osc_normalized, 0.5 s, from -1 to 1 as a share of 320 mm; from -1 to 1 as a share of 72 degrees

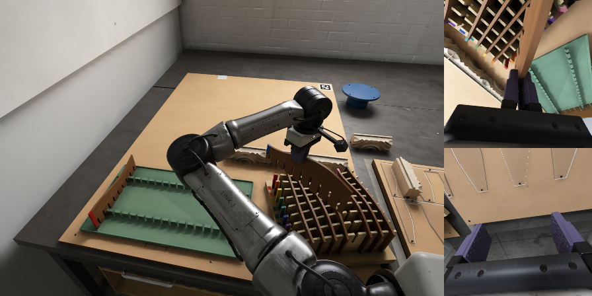R 379 -360 220, 0 0 -100, 0 -100 0, 94. L 462 250 257, 0 1 -100, -75 66 0, 6. Camera -130 357 756, 75 16 -64, 20 -98 -1

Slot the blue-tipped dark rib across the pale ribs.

[0.000, 0.000, 0.000, 0.000, 0.000, 0.000, -1.00, 0.056, -0.383, 0.000, 0.001, 0.001, -0.401, 1.00]
